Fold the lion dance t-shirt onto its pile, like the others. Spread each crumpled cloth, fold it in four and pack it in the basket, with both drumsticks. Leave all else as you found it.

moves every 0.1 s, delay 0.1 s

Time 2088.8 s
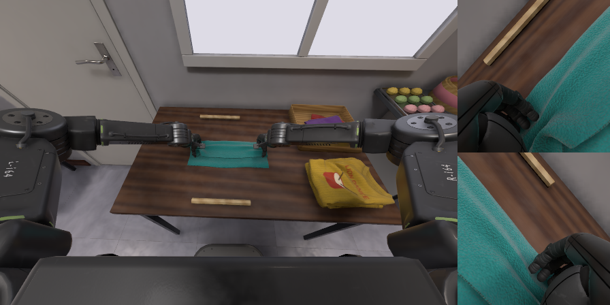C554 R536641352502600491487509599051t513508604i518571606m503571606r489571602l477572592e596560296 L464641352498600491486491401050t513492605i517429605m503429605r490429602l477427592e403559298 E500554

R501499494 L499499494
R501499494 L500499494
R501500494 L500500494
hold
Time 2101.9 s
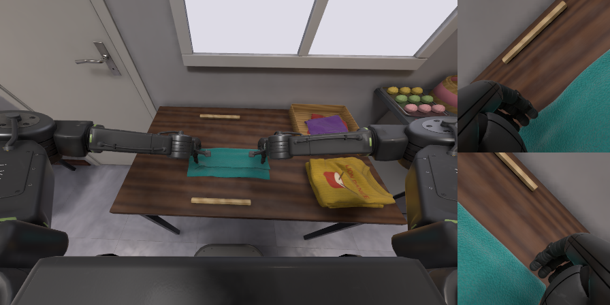C554 R534633341500600500500500600060t512503605i518575605m504575605r489576602l477577591e600560293 L467633342500600500499500400059t513496605i518425605m503425605r489425603l477422591e400558296 E500554

R505498510 L494498509
hold
hold
hold
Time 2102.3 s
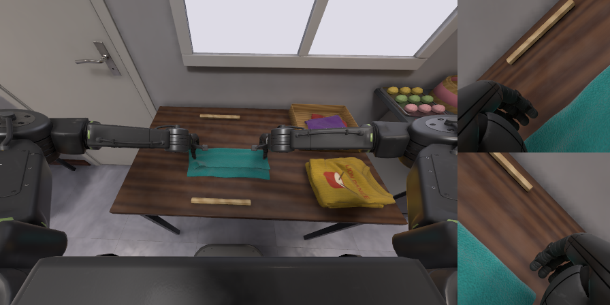C554 R536632345500600500500500600060t512503605i518575605m504575605r489576602l477577591e600559293 L465632346500600500499500400060t513497605i518425605m503424605r489424603l477423591e400557295 E500554

hold
R494499498498501500500 L504500498498500500500
R489500497496501500500 L509500497496500500500
R483500496494500500500 L515500497494500500500
R479501495493500500500 L518501496493500500500
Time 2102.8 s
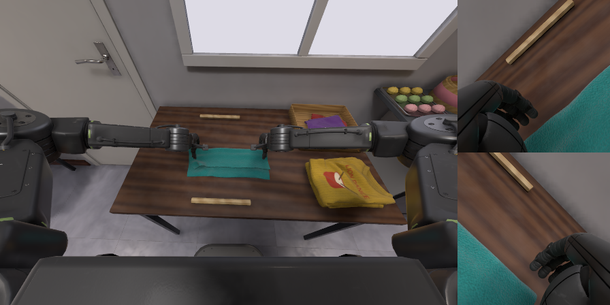C554 R535632346500600499501501600060t512503605i518575605m504575605r489576602l477577591e599559293 L465632346500600499499499400060t513497605i518425605m503424605r489424603l477423591e400557296 E500554

R478501494493500500500 L519502496492500500500
R477502494493500500500e480497514 L519502495493500500500
R479502494494500500500e481498512 L517503495494500500500e516498511
R482503494495500500500 L515504495495500500500
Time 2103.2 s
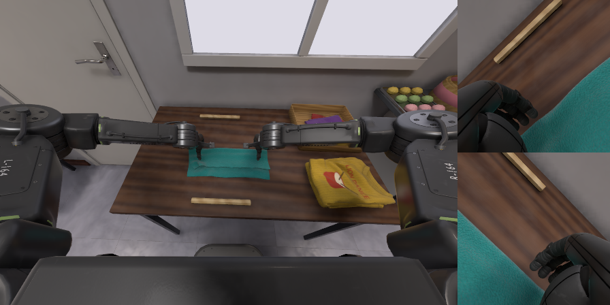C554 R529632344500600491501509600060t512503605i518575605m504575605r489576602l477578591e594559297 L471633344500600491499491400060t513497605i518425605m503424605r489424603l477423591e405557299 E500554

R487505495496500500500 L510506495
R491507495 L508509495
R494511495 L505512496
R496514495 L503514496
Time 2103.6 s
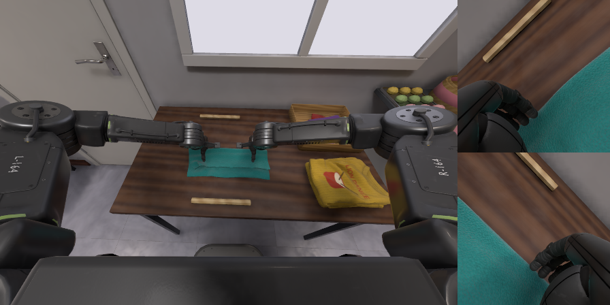C554 R524634342500599486501514599060t512503605i518575605m504575605r489576602l477578591e590559300 L474634343500599486499486401060t513497605i518425605m503424605r489424603l477423591e408557301 E500554

R497516496 L502514497
R498515497 L501514497
R499511498
hold
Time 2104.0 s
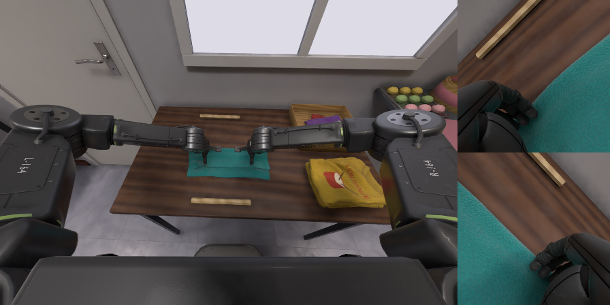C554 R523638341500599486501514599060t512503605i518575605m504575605r489576602l477578591e589562300 L475639342500599486499486401060t513497605i518425605m503424605r489424603l477423591e410560302 E500554

hold
hold
hold
R500500497 L500500497
R500500495 L500500495
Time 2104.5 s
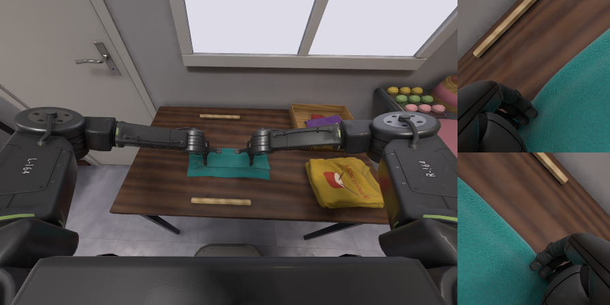C554 R523640341500599486501514599060t512503605i518575605m504575605r489576602l477578591e588563300 L475640342500599486499486401060t513497605i518425605m503424605r489424603l477423591e410561302 E500554

R500500493 L500500493
R500500491 L500500491
R500500490 L500500490
R500500489 L500500489m500501501
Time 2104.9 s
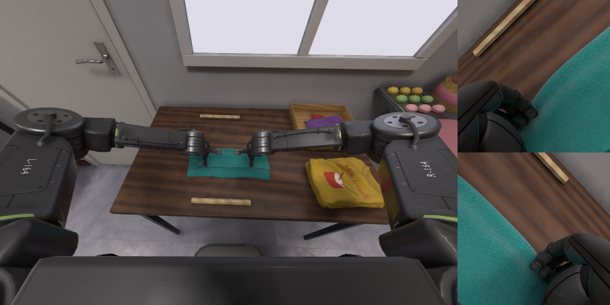C554 R523640340500599486501514599060t512503605i518576605m504576605r489576602l477578591e589563300 L475640341500599486499486401060t513497605i518424605m503424605r489424603l477423591e409561301 E500554

R500500489 L500500489
R500500489 L500501489499499500500
R501500490 L500501490
R501500492 L500500492m500501500
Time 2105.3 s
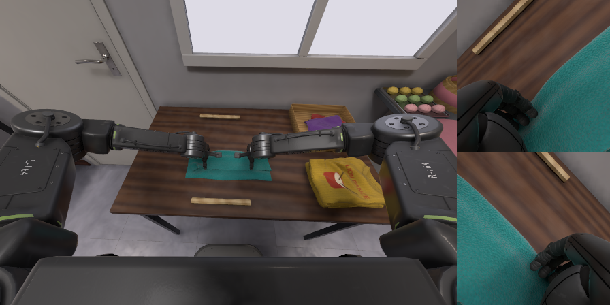C554 R523640337500599486501514599060t512503605i518576605m504576605r489576602l477578591e590564299 L475640338500599486499486401060t513497605i518424605m503424606r489424603l477423591e408562301 E500554

L500500494
R500500497m499500500
Lm500501499
hold
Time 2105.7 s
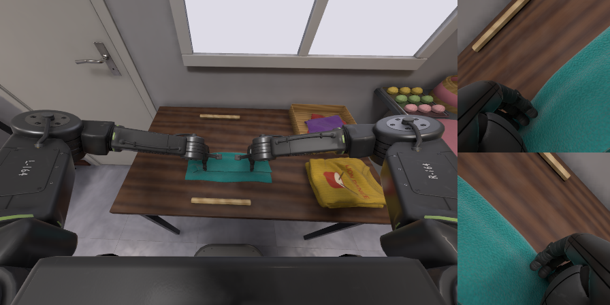C554 R523640335500599486501514599060t512503605i518576605m504576605r489576602l477578591e590564299 L475640336500599486500486401060t513497605i518424605m503424606r489424603l477423591e408562301 E500554

hold
R500495501t500504500i500494500m500494500r500495500l500495501 L500495501500501501500t500495500i500506500m500506500r500505500l500505501
R500490505500499499500t500510500i500489500m500489500r500489500l500489501e499492502 L500491505t500489500i500511500m500511500r500510500l500511501
R500487511t500510500i500488500m500488500r500488500l500492501e496489504 L500488510t500488500i500512500m500511500r500511500l500508500
R500488517t500509500i500495500m500495500r500495500l500496500 L501488515t500489499i500505500m500502500r500506500l500504500e505490504
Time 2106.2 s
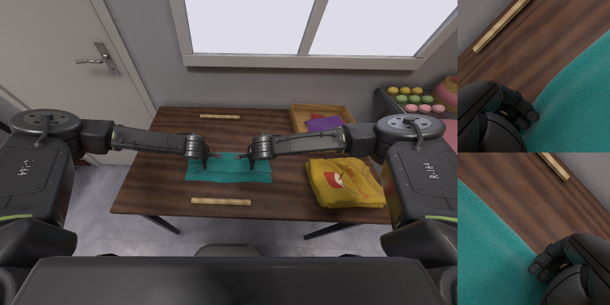C554 R523640336500599486501514599051t512507605i517570605m503571605r489571602l477572592e590564299 L475640336500599486500486401050t513493605i518430605m503430605r489428603l477428592e408561301 E500554

R500491522t500503500i500497500m500497500r500497500l500497500 L501490521t500501500i500501500m500501500r500501500e507491505
R500493525t500503500 L501493525t500501500i500501500r500503500l500503500e508494505
R500499525t500503499i500496500m500498500r500493500l500493500 L500499525t500491499i500507499m500504500r500507500l500507500e509499505
R500505522t500501500i500499500m500499500r500499500l499500500 L500505522t500498500i500502500m500502500r500502500l500501500e508502504
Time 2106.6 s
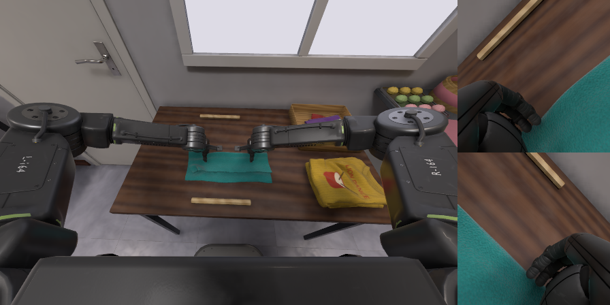C554 R523636343501599486500514599036t512515605i517563605m503564605r489564602l477565592e589561300 L476637343499599485499485401038t513486604i518436605m503435605r489436603l477434592e410559302 E500554

R500510516l500501500 L499511515t500494499i500503500m500502500l500499500
R500513509 L500513509t500504500i500497500
R500511503i500501500 L500511504i500498500
hold
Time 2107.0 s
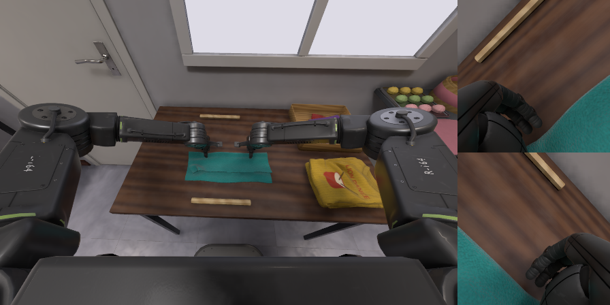C554 R523639348501599485500515599035t512515605i517563605m503563605r489563602l477565592e586562301 L476640348499599485499485401031t513482604i518438605m503437605r489437603l477435592e412560303 E500554

hold
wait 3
R500500499 L500500499
R500501499 L500502499
L500503498
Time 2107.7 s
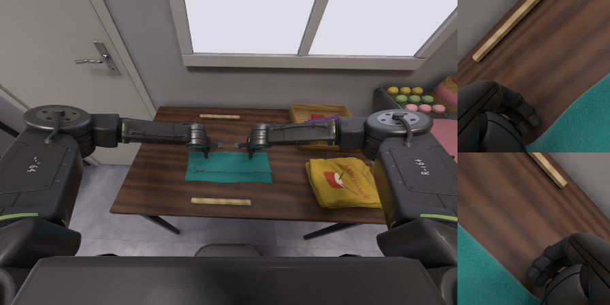C554 R523641348501599486500514599035t512515605i517563605m503563605r489563602l477565592e586563301 L476641348499599486499486401034t513484604i518437605m503437605r489437603l477435592e413561303 E500554

R500501499 L500503498
R500502499 L500503498
L500503498
R500502499 L500503499
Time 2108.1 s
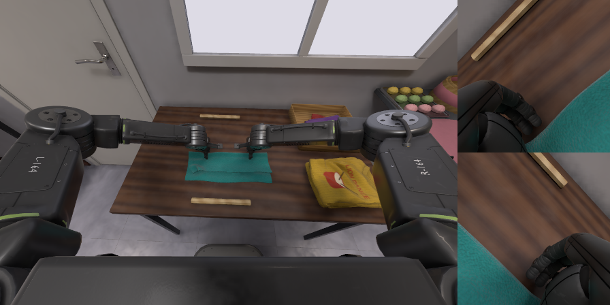C554 R523641348501599486500514599035t512515605i517563605m503563605r489563602l477565592e586563301 L476642348499599486499486401034t513484604i518437605m503437605r489437603l477435592e413562303 E500554

R500502498 L500503499
R500503498
hold
R500502499 L499502498t500500501
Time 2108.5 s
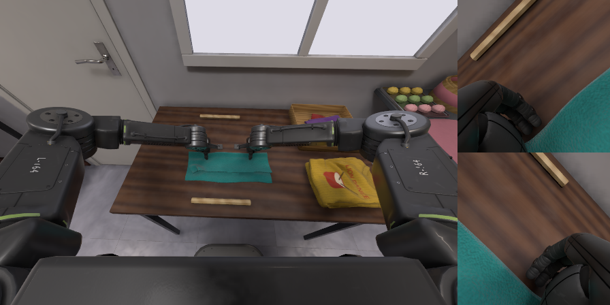C554 R523642348501599486500514599035t512515605i517563605m503563605r489563602l477565592e586564302 L476643348499599486499486401034t513484604i518437605m503437605r489437603l477435592e413562303 E500554

hold
hold
hold
Rt500504500i500497500m500497500r500497500l500499500 Lt500497500i500502501m500502501r500504500l500502500
R500500499t500506500i500491500m500492500r500495500l500493500 L500502498t500494500i500508501m500508501r500506500l500508500
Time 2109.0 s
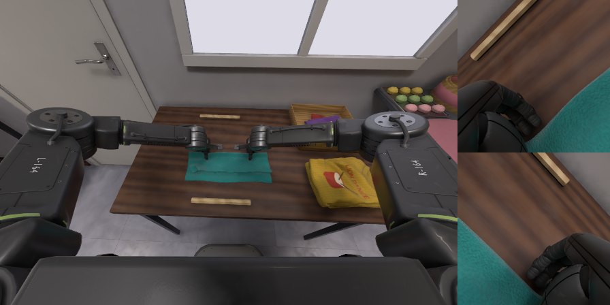C554 R523643348501599486500514599035t512515605i517563605m503563605r489563602l477565592e586564302 L476643348499599486499486401034t513484605i518437605m503437605r489437603l477435592e413562303 E500554

R500500498i500494500m500495500r500495500l500490500 L500502497i500510500m500510500r500506500l500510500
R500500497t500506500i500494500m500495500r500494500 L500502496t500494499i500507499m500506499r500506500l500504500
Rt500506500i500496500m500496500r500494500 L500501496t500494499i500506499m500504499r500505500l500504500
R500500497t500504500i500498500m500498500r500495500l500498500 Lt500493498r500508500l500506500
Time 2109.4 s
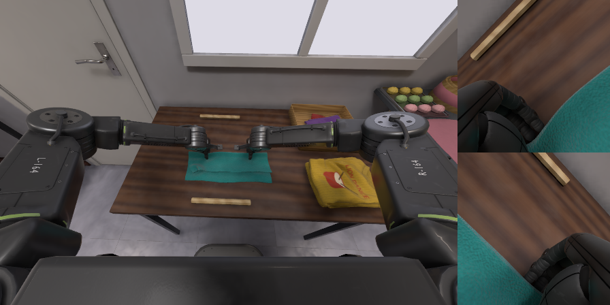C554 R523643348501599486500514599025t512520605i517556605m503557605r489558602l477557592e586564302 L476643348499599486499486401023t513480605i518444606m503445606r489442603l477443592e413562303 E500554

R500500497t501513496i500493498m500497499r500493500l500495500 L499500497t501483495i500509498m500505499
R501501497t502523492i500488496m500494498r500494500l500494500 L499501497t503474490i499514495m500507497l500505500
R501501497i500488496 L499501496t503476490i499513495m500507497r500502499
R501501497t501512496i500493498 Lt502486494i499509497m500505498r500502499l500503500
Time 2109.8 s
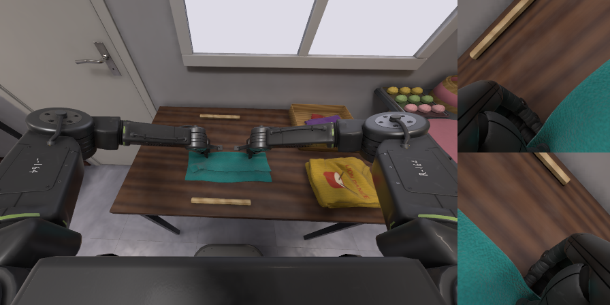C554 R523643347501599486500514599007t513531603i518549604m503552604r489550603l477551592e586564301 L476643347499599486499486401004t513467602i518451604m503450604r489451603l477449592e413562303 E500554

R500500497t501507498i499495499r500498500 L500501497t502490496i500507498m500504499r500502500
R500500496t500503499i499496499m501499500l500499500 L500501497t501493498i500506499m500503500r500502500
R500501496t500501500i499497500r500498500l500498500 L499501496t501496499i500505499r500503500l500502500
Rt500499500 Lt501499500i500504499
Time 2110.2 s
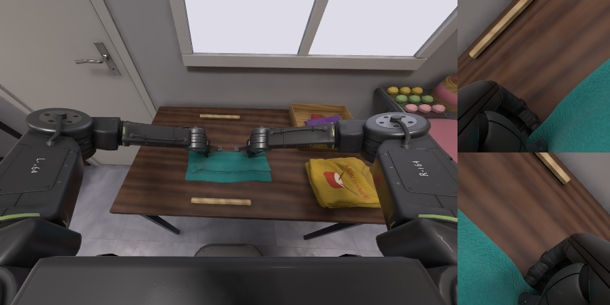C554 R523643346501599486500514599004t513533603i517549605m503550604r489547603l477549592e586564301 L476643346499599486499486401003t513467602i517451604m503450604r489453602l477452592e412562303 E500554

Rt500499501i500498500r500498500 Lt500500501i500503500m500502500r500502500l500502500
Rt500498501m500500501 Lt500501501i500502500m500501500
Ri500499500l500499500 Lt500502501r500501500
Rr500499499 Lr500502500l500501500
Rr500499499 Lt500502501
Rt499498501m500499500r500499500l500499500 Lt500502501i500501500
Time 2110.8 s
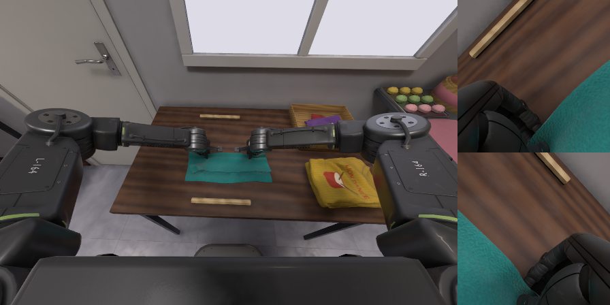C554 R523643346501599486500514599006t513531604i517549605m504550605r489545603l477547592e586565301 L476643346499599486499486401005t513469603i518451605m503451605r489456602l477454592e412562303 E500554

Rr500499500 Lt500503501
hold
Rr500499500l500499500 L500501499
Rt500499500 Lt500502501
Rt500504499i500496499m500498499r500499500 Lt500497500i500504499m500502500
R500500498t501510496i500492497m500496498 L500500499t501491497i500507497m500503499
Rt501516494i500490496m500495498 Lt502485494i499510496m501505498l500501500
Li499510496r500501500
hold
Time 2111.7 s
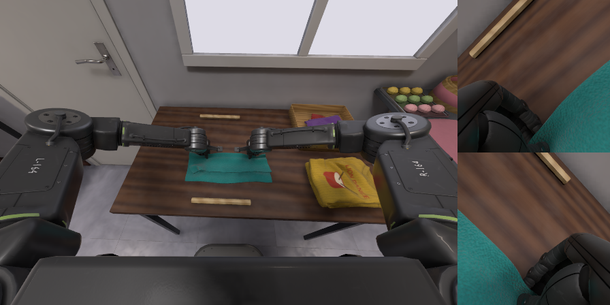C554 R523643345501599486500514599003t514532603i518548605m504548605r489544602l477545592e587565301 L476643346499599486499486401003t513468603i517452605m504452605r489457602l477455592e412562303 E500554

Lm500505498
Rm500495498r500499500
hold
Ri499490496 Lt502486495
Rl500499500
Rt501515494
Ll500501500
hold
R500497499 L499497498
R500493497501500501500 L499493497501500499500
R500487495 L499488495m500506498
